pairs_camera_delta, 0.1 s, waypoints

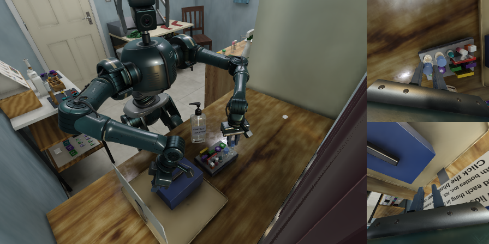R -104 231 677, -38 73 57, 7 64 -77, 20. L 226 97 859, 7 75 65, -99 15 -7, 23. Base. Camera 744, -5 -76 -65

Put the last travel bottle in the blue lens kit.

R: position x=+0 y=+1 z=+0 rotation rx=-0.1 ry=-0.2 rz=-0.5 | L: position x=-1 y=+0 z=+3 rotation rx=-0.4 ry=+0.0 rz=+0.2 grip=-5 | base forward=+1 left=-1 turn_left=+0.0
